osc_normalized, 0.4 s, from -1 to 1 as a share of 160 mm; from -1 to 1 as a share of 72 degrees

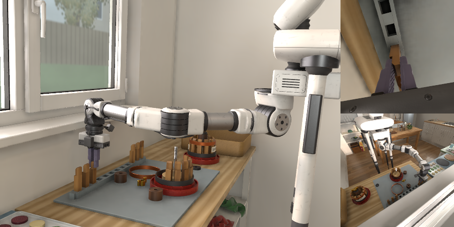R 869 157 108, 0 0 -100, -100 0 0, 11. Base. Camera 147 1206 494, 36 -92 -14, -93 -37 5

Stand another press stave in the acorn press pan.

[-0.009, -0.003, 0.118, 0.001, 0.000, -0.003, 1.00, 0.000, 0.000, 0.000]
